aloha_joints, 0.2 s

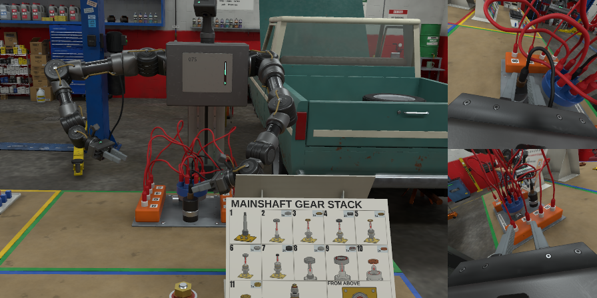R joints 56 83 -114 111 14 32 -132, 375 -340 176, 40 86 -32, 91 -42 0, 34. L joints 68 8 -108 43 -15 59 -130, 587 -39 133, -24 -90 -37, -96 26 0, 22. Torso joints 923. Base. Camera 2130 -23 697, -96 5 -26, 4 100 2
[1.194, 0.141, -1.892, 0.753, -0.255, 1.025, -2.275, 0.20, 0.985, 1.449, -1.982, 1.937, 0.241, 0.558, -2.298, 0.31, 0.923, 0.000, 0.000, 0.000]

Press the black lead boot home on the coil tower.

[1.208, 0.165, -1.922, 0.677, -0.244, 1.129, -2.279, 0.31, 0.984, 1.449, -1.983, 1.937, 0.241, 0.558, -2.299, 0.31, 0.923, 0.000, 0.000, 0.000]
